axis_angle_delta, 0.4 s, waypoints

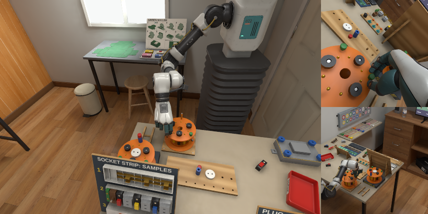R 473 -413 112, 0 0 -100, 99 13 0, 16, tips 15 31 125, 24 64 126, 6 61 125, -10 41 60, -22 40 54. Base. Camera 978 -398 685, -76 -6 -65, -5 100 -4

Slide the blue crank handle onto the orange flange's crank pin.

position: 0.0 0.0 -0.1; rotation: -0.03 0.41 0.91 0.5; gripper: 2.5; thumb: 0.0 -0.5 0.0; index: 0.0 0.3 0.0; middle: 0.0 0.6 0.1; ring: 0.0 -0.1 0.5; little: 0.1 -0.1 0.4
base: 0.0 0.0 0.0
